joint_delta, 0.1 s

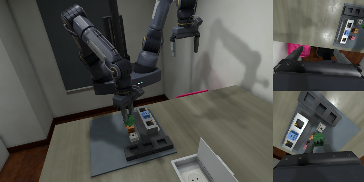R joints -11 49 3 86 -28 53 -6, 529 -105 135, 0 0 -100, 60 -80 0, 31. L joints -15 11 -8 96 -19 76 12, 420 236 340, 0 0 -100, 0 -100 0, 110. Torso joints 521. Base. Camera 1164 -209 586, -86 21 -46, 29 95 -11

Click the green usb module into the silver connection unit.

R419479457577539459720469 L500500500500500499500500 B500500500
